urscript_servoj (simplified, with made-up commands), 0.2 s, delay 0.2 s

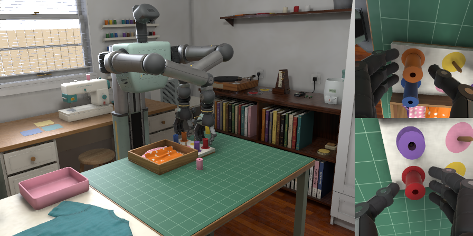R joints 93 3 -112 83 -70 10 -9, 502 22 67, -7 0 -100, -100 3 7, 46, tips 0 -32 144, 23 30 146, 0 31 147, -23 31 147. L joints 96 12 -114 124 -67 -8 17, 341 30 67, -1 -2 -100, 100 -2 -1, 46, tips 0 32 145, 23 -31 146, 0 -31 147, -23 -31 146. Torso joints 752. Base. Camera 1536 -1150 624, -70 66 -27, 69 72 -4
right: servoj([1.6288, 0.0558, -1.9514, 1.4404, -1.2138, 0.1705, -0.1500])
right: rq_move(163)
right: set_thumb([0.000, -0.032, 0.144])
right: set_index([0.023, 0.030, 0.146])
right: set_middle([0.000, 0.031, 0.147])
right: set_ring([-0.023, 0.031, 0.147])
left: servoj([1.6727, 0.2177, -1.9955, 2.1575, -1.1615, -0.1349, 0.2958])
left: rq_move(163)
left: set_thumb([0.000, 0.032, 0.145])
left: set_index([0.023, -0.031, 0.146])
left: set_middle([0.000, -0.031, 0.147])
left: set_ring([-0.023, -0.031, 0.146])
set_torso([0.752])
set_base([0.000, 0.000, 0.0000])

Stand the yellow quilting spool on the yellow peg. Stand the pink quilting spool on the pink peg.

right: servoj([1.6553, 0.0601, -1.9540, 1.4678, -1.2118, 0.1757, -0.1291])
right: rq_move(161)
right: set_thumb([0.000, -0.032, 0.145])
right: set_middle([0.000, 0.032, 0.147])
right: set_ring([-0.023, 0.031, 0.146])
left: servoj([1.6920, 0.2264, -1.9740, 2.1552, -1.1727, -0.0788, 0.2897])
left: set_index([0.023, -0.031, 0.147])
set_base([0.000, 0.000, 0.0002])
